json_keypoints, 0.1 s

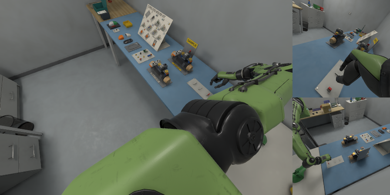R 188 -674 126, 0 18 -98, 98 21 4, 9, tips 15 30 124, 15 64 125, 6 43 75, -10 40 67. Base. Camera 105 -36 705, 40 -26 -88, -54 -84 0
{"arm": {"points": [188.1, -695.8, 243.8, 174.1, -677.3, 125.1, 202.5, -671.1, 126.3], "thumb": [15.2, 29.6, 124.3], "index": [15.1, 63.8, 125.1], "middle": [6.1, 43.4, 74.6], "ring": [-10.1, 39.9, 66.5]}, "base": [0.0, 0.0, 0.000]}

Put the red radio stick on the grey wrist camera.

{"arm": {"points": [171.4, -693.0, 233.7, 153.5, -676.9, 115.2, 182.2, -670.2, 115.5], "thumb": [15.3, 29.4, 124.3], "index": [15.5, 64.5, 125.4], "middle": [6.1, 43.5, 73.8], "ring": [-10.1, 39.9, 65.9]}, "base": [-0.1, 0.0, 0.000]}
